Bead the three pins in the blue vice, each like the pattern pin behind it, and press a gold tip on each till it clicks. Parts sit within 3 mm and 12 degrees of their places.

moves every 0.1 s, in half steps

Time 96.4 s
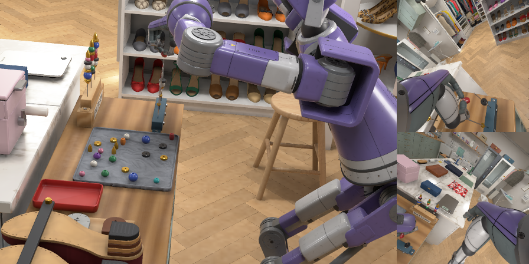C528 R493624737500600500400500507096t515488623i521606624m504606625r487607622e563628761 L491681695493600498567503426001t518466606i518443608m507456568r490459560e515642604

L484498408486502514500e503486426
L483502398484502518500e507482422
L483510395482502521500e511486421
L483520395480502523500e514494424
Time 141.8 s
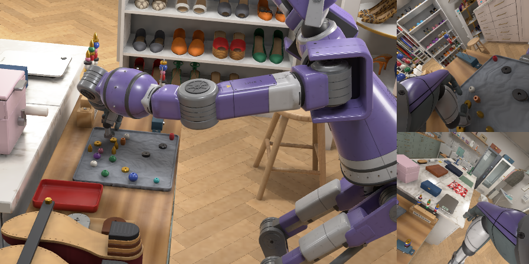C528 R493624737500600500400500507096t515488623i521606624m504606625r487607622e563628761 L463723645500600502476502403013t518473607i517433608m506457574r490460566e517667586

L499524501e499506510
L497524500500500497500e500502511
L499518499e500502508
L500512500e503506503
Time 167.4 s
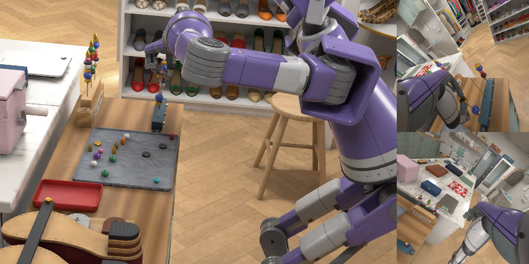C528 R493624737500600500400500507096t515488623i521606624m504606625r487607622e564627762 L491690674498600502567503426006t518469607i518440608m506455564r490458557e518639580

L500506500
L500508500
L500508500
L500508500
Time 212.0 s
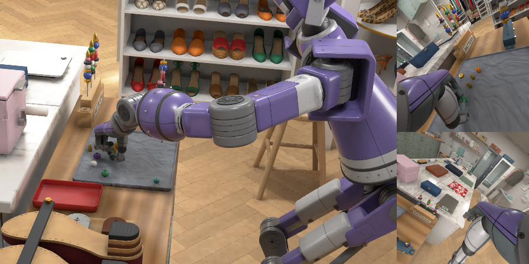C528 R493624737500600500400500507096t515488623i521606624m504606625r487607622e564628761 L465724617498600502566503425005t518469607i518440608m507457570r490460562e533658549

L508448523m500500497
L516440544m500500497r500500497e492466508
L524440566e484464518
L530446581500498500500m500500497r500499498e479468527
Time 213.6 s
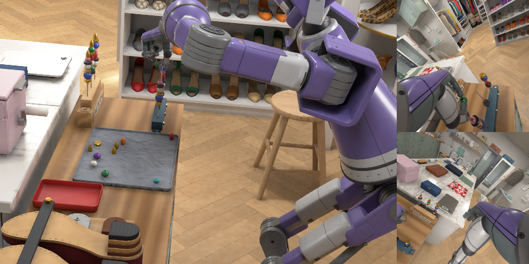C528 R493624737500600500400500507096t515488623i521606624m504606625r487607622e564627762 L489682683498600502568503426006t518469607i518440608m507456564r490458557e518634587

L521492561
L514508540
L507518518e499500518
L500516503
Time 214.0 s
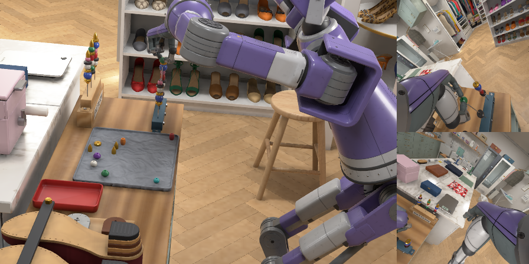C528 R493624737500600500400500507096t515488623i521606624m504606625r487607622e564627762 L492684690498600502568503426006t518469607i518440608m507456564r490458557e517633595

L499510499
R500500500
hold
hold
L501502499
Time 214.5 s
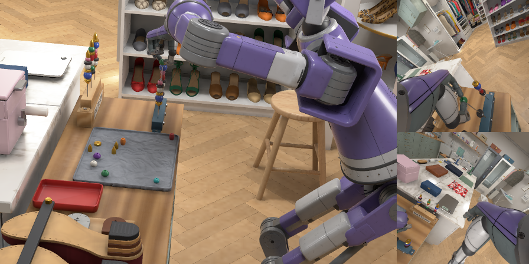C528 R493624737500600500400500507096t515488623i521606624m504606625r487607622e564627762 L492685690498600503568503426006t518469607i518440608m507456564r490458557e517633595

hold
L501506499
L500510500
L500510500
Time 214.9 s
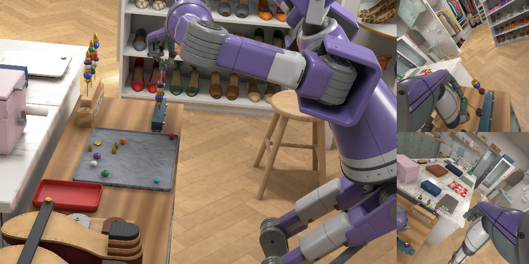C528 R493624737500600500400500507096t515488623i521606624m504606625r487607622e564627762 L492687689498600503568503426006t518469607i518440608m507456564r490458557e516634595

L501508501
L501508501
L500508500
L500508500
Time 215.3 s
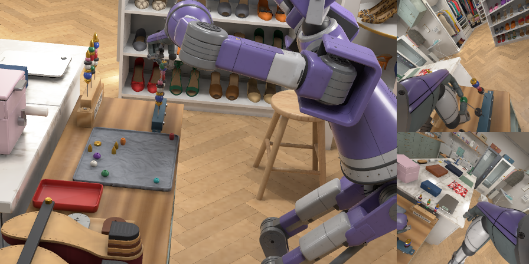C528 R493624737500600500400500507096t515488623i521606624m504606625r487607622e564627762 L492688690498600503568503426006t518469607i518440608m507456564r490458557e516635595

L500510500
L500510500
L500510500
L500512500
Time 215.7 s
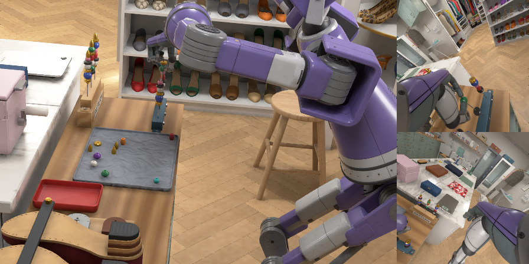C528 R493624737500600500400500507096t515488623i521606624m504606625r487607622e564627762 L492690690498600503568503426006t518469607i518440608m507456564r490458557e516636595

L500512500
L501512499
L501512499
L500512500
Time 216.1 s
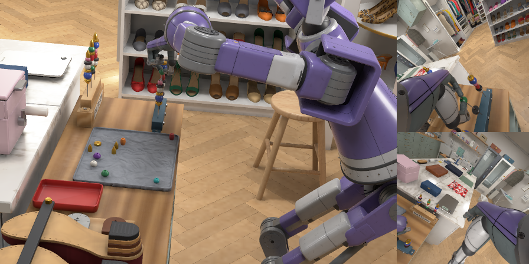C528 R493624737500600500400500507096t515488623i521606624m504606625r487607622e564627762 L492693689498600503568503426006t518468607i518439608m507456564r490458557e516638595

L500512500
L500510500
L500510500
L500510500
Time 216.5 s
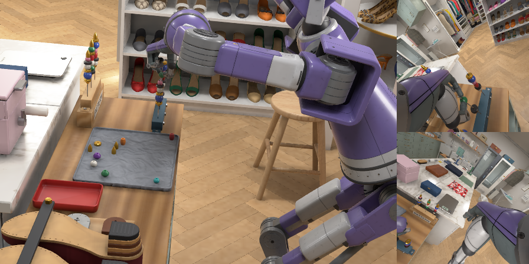C528 R493624737500600500400500507096t515488623i521606624m504606625r487607622e564627762 L492695689498600503568503426006t518468607i518439608m507456564r490458557e515639595

L500512500
L500512500
L500512500
L500510500
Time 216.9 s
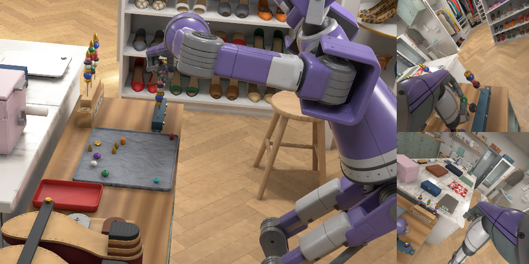C528 R493624737500600500400500507096t515488623i521606624m504606625r487607622e564627762 L492698690498600503568503426006t518468607i518439608m507456564r490458557e515641595

L500510500
L500512500
L500512500
L500512500
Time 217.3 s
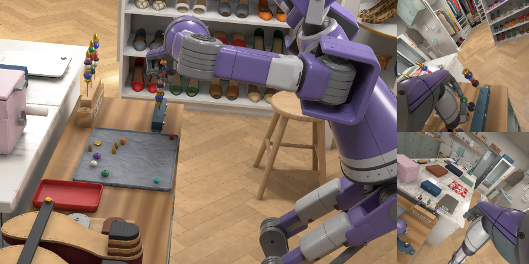C528 R493624737500600500400500507096t515488623i521606624m504606625r487607622e564627762 L492700690498600503568503426006t518468607i518439608m507456564r490458557e515642595

L500512500e500498503
L500508500e500498503
hold
hold
hold
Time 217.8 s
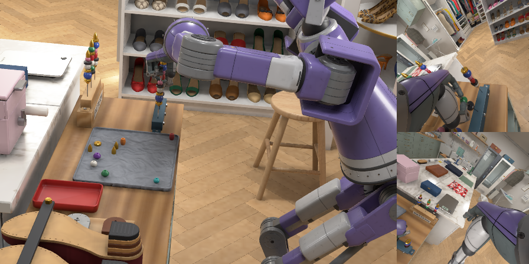C528 R493624737500600500400500507096t515488623i521606624m504606625r487607622e564627762 L492701690498600503568503426006t518468607i518439608m507456564r490458557e515642595

L500498500t499499499i500503499
L500492500t500499500i500501500
L500474500t500501500i500499500
L497454497t500502500i500498500
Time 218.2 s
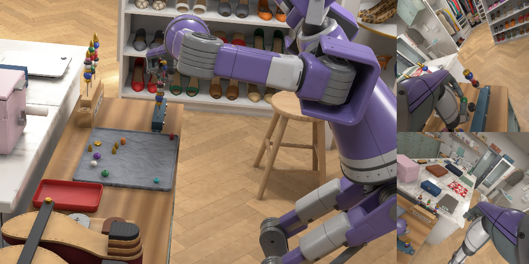C528 R493624737500600500400500507096t515488623i521606624m504606625r487607622e564627761 L492698690498600503568503426006t517469607i518439608m507456564r490458557e515641595

L486436486500498500500t500503500i500497500
L467430470t500504500i499495500m500501504r500501504
L446448449499496499500m500501507r500501505e510472462
L431476434499494499500i500497499m500501507r500501506
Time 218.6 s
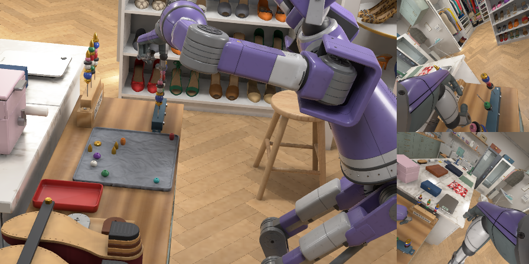C528 R493624737500600500400500507096t515488623i521606624m504606625r487607622e564627762 L484686682498600502569503428012t517473607i517434608m507457569r490459562e517635590

L428498422500492500500m500500505r500501505
L432514415500492500500m500500503
L443526409500492500500
L456536408500492500500m500500501e514520441
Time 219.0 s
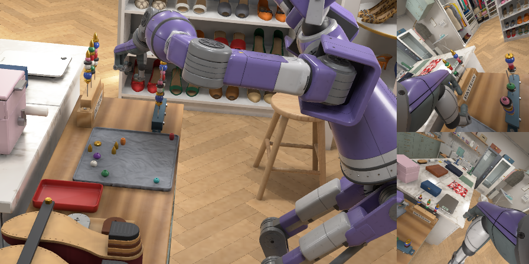C528 R493624737500600500400500507096t515488623i521606624m504606625r487607622e564627762 L470690663499600502573503432013t517473607i518433608m507457573r490460566e519639578

L466544407499492501500
L472548407499492501500
L475548407500492500500
L472550404500490500500e527526442
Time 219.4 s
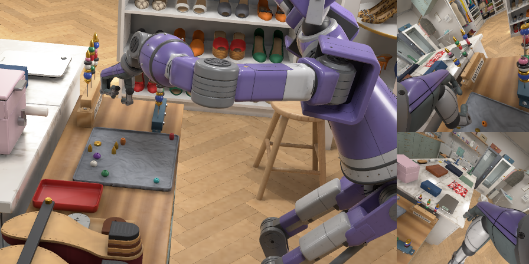C528 R493624737500600500400500507096t515488623i521606624m504606625r487607622e564627762 L464699643498600502577503437013t517473607i518433608m507457574r490460566e523644565

L472550404500490500500e525520452
L473548405499492499500
L472548404499492499500
L473552405499492499500
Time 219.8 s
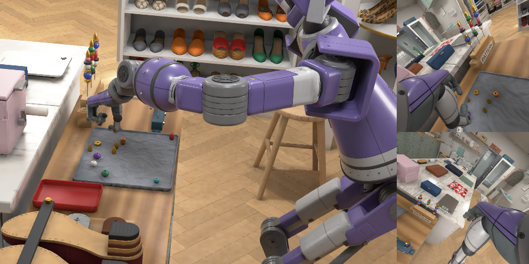C528 R493624737500600500400500507096t515488623i521606624m504606625r487607622e564627762 L458710623499600501581502442013t517473607i518433608m507457574r490460566e529649555

L475546418500494500500
L480542432499496501500
L487540453
L490536470500498500500
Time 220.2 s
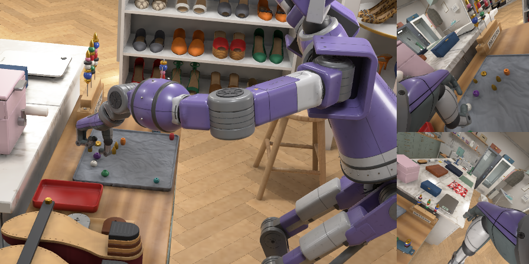C528 R493624737500600500400500507096t515488623i521606624m504606625r487607622e564627762 L455719610498600501583502444013t517473607i518433608m507457574r490460566e532655551

L496526487
L499514496e496500501
L501508501
hold
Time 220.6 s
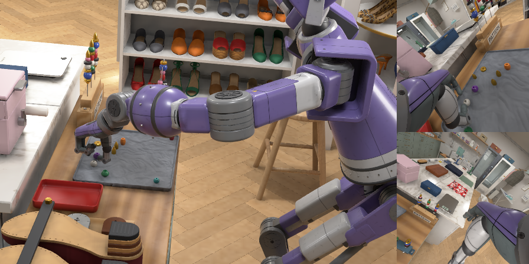C528 R493624737500600500400500507096t515488623i521606624m504606625r487607622e564628761 L454722609499600501583502444013t517473607i518433608m507457574r490460566e532656551

hold
hold
L499508501
L497518503
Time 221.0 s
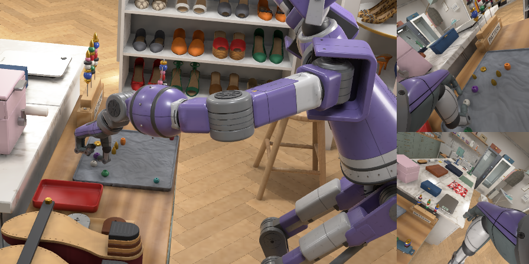C528 R493624737500600500400500507096t515488623i521606624m504606625r487607622e564628761 L454723609498600501583502444013t517473607i518433608m507457574r490460566e532656551

L499522501501500501500
L500522500
L500516500
L500512500
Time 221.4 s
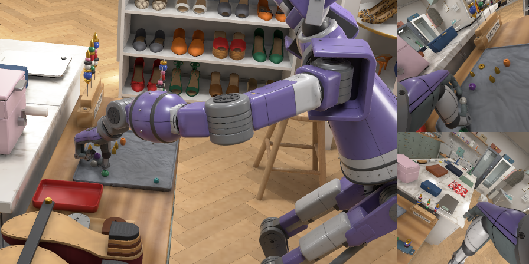C528 R493624737500600500400500507096t515488623i521606624m504606625r487607622e564628761 L454727610498600502583503444013t517473607i518433608m507457574r490460566e532658551

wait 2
L500500500
hold
Lt500497499i500503500
Lt500495499i500505500
Lt500495500
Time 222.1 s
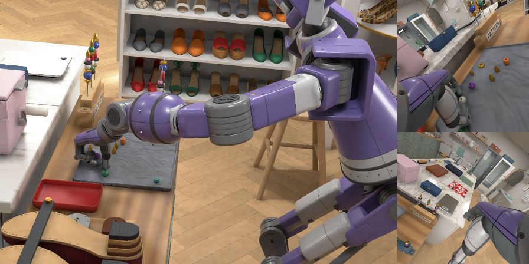C528 R493624737500600500400500507096t515488623i521606624m504606625r487607622e564628761 L454728609498600502583503444009t517471606i518436608m507457574r490460566e532659551

Li500505500
Li501505500
Li500502500
Lt500501499i500501499
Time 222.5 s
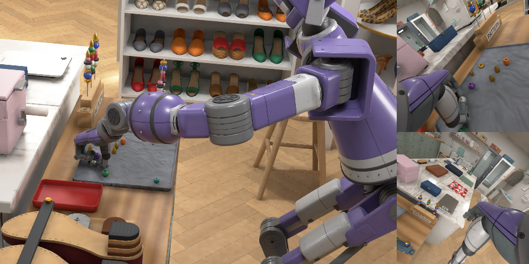C528 R493624737500600500400500507096t515488623i521606624m504606625r487607622e564628761 L454727610498600502583503444005t517469607i518440608m507457574r490460566e532659551

Lt500498498i500502498m500500497r500500497
L500498500
L500488500t501496499i501504499m500500497r500500497
L500474503t500498499m500500497r500500497
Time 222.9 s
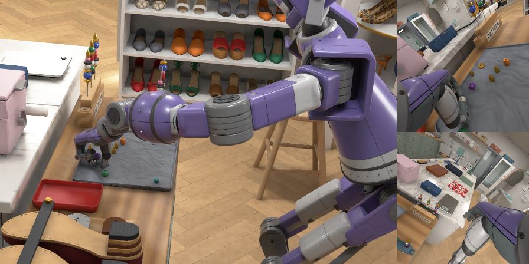C528 R493624737500600500400500507096t515488623i521606624m504606625r487607622e564628761 L454727610498600502583503444004t518468606i518440608m507457571r490460563e532658551

L507456516499502501500t500499500i500503500m500500497
L517444534i500503499r500499498
L528442559500504500500m500499499e493468507
L540448582500506500500e486468517
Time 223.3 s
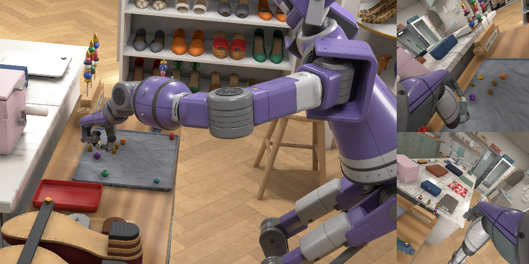C528 R493624737500600500400500507096t515488623i521606624m504606625r487607622e564628761 L457716617497600501582503443004t518468606i518440608m507457568r490459560e531653551

L545454593500508500500e482474524
L547456598500510500500e476474535
L544456595500510497500
L545454599501510499500
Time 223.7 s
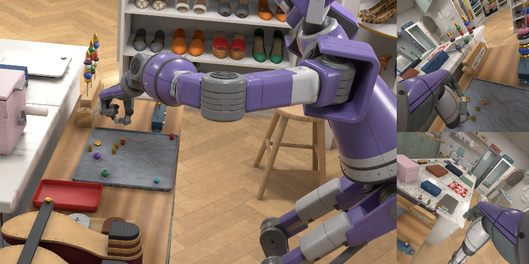C528 R493623736500600500400500507096t515488623i521606624m504606625r487607622e564627762 L467706637497600501578503438005t518468606i518440608m507456568r490459560e527647558

L547460598500510500500
L545458596500508500500
L547456598500510500500r500500501e475468559
L547456598500510500500
